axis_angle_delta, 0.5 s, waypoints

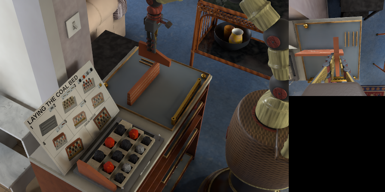R 642 -234 199, 0 2 -100, -25 -97 -2, 15. Base. Camera 297 1135 1369, 18 -65 -73, -96 -28 1

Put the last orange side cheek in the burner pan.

position: -3.2 20.0 0.5; rotation: 1.00 -0.05 -0.01 2.6; gripper: 0.0
base: 0.0 0.0 0.0
